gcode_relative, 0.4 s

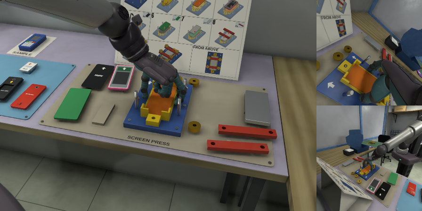R 575 101 35, 1 0 -100, 52 -86 0, 72, tips 15 3 125, 24 90 126, 6 91 125, -10 42 61, -22 41 56. Camera 105 -317 503, 58 53 -62, 68 -73 2

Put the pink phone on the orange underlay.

G91 G1 X0.1 Y1.1 Z45.4 A0.0 B0.0 C0.0 S71.8
M100 (ring) 0.0 0.0 2.3
M100 (little) -0.1 0.0 1.1
